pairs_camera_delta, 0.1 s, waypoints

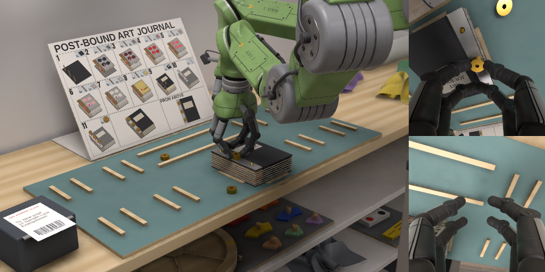R 71 -67 1579, 2 92 38, 53 -33 78, 32, tips 18 -24 147, 18 24 146, -18 24 146, -18 -24 147. L 65 29 1394, -1 87 49, -95 13 -27, 14, tips 19 15 147, 18 -15 146, -18 -5 143, -18 6 143. Base. Camera 626, -2 -92 -38

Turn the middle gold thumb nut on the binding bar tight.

R: position x=+0 y=+0 z=+0 grip=-1 thumb thumb_x=+0 thumb_y=+0 thumb_z=+0 index index_x=+0 index_y=+0 index_z=+0 middle middle_x=+0 middle_y=+0 middle_z=+0 ring ring_x=+0 ring_y=+0 ring_z=+0 | L: position x=+0 y=+0 z=+0 rotation rx=+0.0 ry=+0.0 rz=+0.0 grip=+1 thumb thumb_x=+0 thumb_y=+1 thumb_z=+0 index index_x=+0 index_y=-1 index_z=+0 middle middle_x=+0 middle_y=-4 middle_z=+0 ring ring_x=+0 ring_y=+4 ring_z=+0 | base forward=+0 left=+0 turn_left=+0.0
